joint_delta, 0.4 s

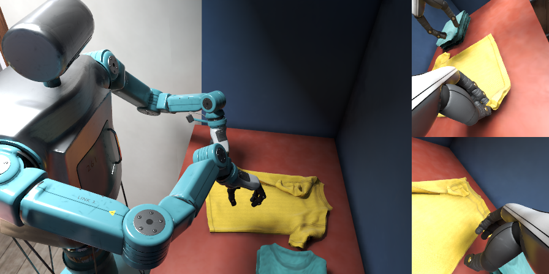R joints 86 11 -93 89 -136 69 -109, 542 38 122, 0 0 -100, 96 28 0, 42, tips 15 18 125, 21 75 125, 4 75 125. L joints 22 37 -12 110 57 -87 -30, 438 261 60, -8 12 -99, -56 82 15, 0, tips 16 -39 124, 22 -54 125, 5 -53 124. Torso joints 294. Base. Camera 523 -615 886, -11 77 -63, 99 15 1

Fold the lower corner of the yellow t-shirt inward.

R500500500500500500500501t500500500i500500500m500500500 L564467418495440431563500t504464481i497525487m500511494 B500500500
